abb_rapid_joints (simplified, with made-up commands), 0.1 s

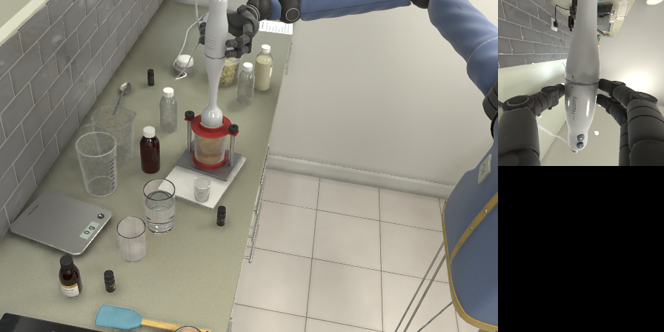R joints 100 75 -110 98 13 53 2, 812 -359 1321, 25 97 1, -97 25 -1, 53, tips 0 -38 176, 15 37 178, -15 37 178. Torso joints 773. Base. Camera 559 892 2022, 8 -75 -66, -98 -18 8
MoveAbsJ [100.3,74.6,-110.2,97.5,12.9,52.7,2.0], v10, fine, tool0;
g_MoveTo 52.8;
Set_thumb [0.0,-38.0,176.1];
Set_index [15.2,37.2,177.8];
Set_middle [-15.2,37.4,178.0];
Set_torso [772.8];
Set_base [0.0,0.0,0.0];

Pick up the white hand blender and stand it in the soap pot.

MoveAbsJ [99.9,74.6,-110.2,97.6,13.1,52.6,1.7], v20, fine, tool0;
g_MoveTo 38.3;
Set_thumb [0.0,-6.5,165.4];
Set_index [15.2,13.3,171.1];
Set_middle [-15.2,11.9,171.0];
